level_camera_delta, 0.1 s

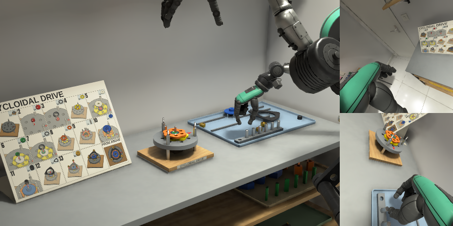R 277 690 1841, -2 100 1, -100 -2 -6, 12, tips 15 28 124, 15 66 126, 6 44 74, -10 40 66, -21 39 60. L 52 207 1198, 0 100 0, 100 0 3, 96, tips 15 12 123, 21 -106 124, 4 -106 125, -13 -107 122, -28 -104 102. Base. Camera 1572, 0 34 94, 100 0 0

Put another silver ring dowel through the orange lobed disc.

R509512503500501499501t500500500i500500500m500499500r500500500l500500500 L500500500 B500500500
